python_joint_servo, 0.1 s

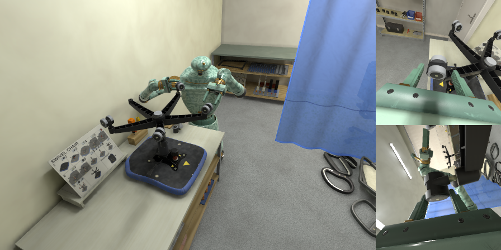R joints 81 54 -28 119 143 -48 81, 505 -119 1143, 17 98 10, -9 12 -99, 52. L joints 119 20 -48 65 87 -91 41, 777 128 1160, 79 -35 -50, -41 -91 0, 68. Torso joints 128. Base. Camera 1868 201 1745, -81 -16 -57, -16 99 -5
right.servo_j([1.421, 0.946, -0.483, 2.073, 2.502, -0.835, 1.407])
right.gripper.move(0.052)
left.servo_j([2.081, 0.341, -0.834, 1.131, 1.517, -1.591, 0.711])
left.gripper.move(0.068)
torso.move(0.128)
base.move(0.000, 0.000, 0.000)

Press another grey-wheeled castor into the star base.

right.servo_j([1.398, 0.947, -0.476, 2.080, 2.501, -0.832, 1.392])
right.gripper.move(0.043)
